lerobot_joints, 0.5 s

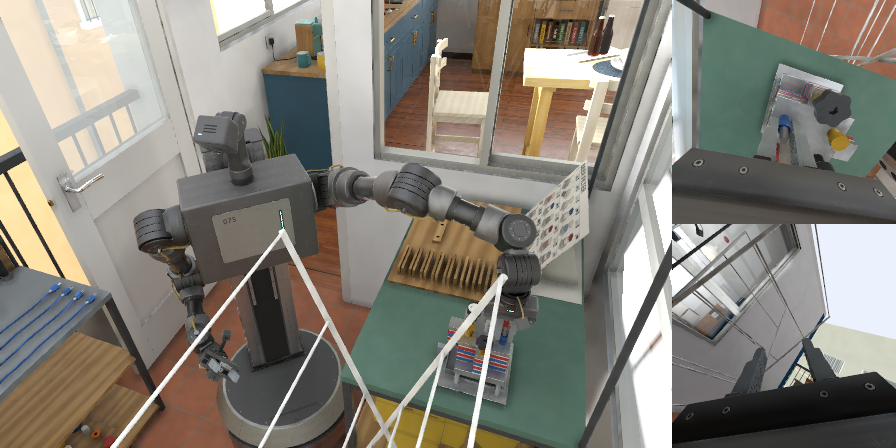R joints -33 -4 0 109 -21 47 116, 344 -174 785, 81 19 56, -31 -67 68, 50. L joints 119 10 135 60 59 49 -19, 625 485 954, 0 0 -100, -60 -80 0, 16. Torso joints 624. Base. Camera 1220 -91 1862, -77 23 -59, 33 94 -6
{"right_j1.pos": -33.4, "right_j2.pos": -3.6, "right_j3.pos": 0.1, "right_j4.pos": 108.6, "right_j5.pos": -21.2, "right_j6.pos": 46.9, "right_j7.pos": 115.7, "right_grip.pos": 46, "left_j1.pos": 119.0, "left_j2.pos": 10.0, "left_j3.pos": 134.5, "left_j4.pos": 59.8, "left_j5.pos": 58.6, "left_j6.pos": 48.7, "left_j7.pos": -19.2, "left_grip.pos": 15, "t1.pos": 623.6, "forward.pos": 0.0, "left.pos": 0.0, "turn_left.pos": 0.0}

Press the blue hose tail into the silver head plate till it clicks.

{"right_j1.pos": -33.2, "right_j2.pos": -3.7, "right_j3.pos": 0.0, "right_j4.pos": 108.5, "right_j5.pos": -21.1, "right_j6.pos": 46.6, "right_j7.pos": 115.6, "right_grip.pos": 46, "left_j1.pos": 116.3, "left_j2.pos": 10.0, "left_j3.pos": 132.3, "left_j4.pos": 57.9, "left_j5.pos": 61.8, "left_j6.pos": 46.2, "left_j7.pos": -16.7, "left_grip.pos": 0, "t1.pos": 623.5, "forward.pos": 0.0, "left.pos": 0.0, "turn_left.pos": 0.0}
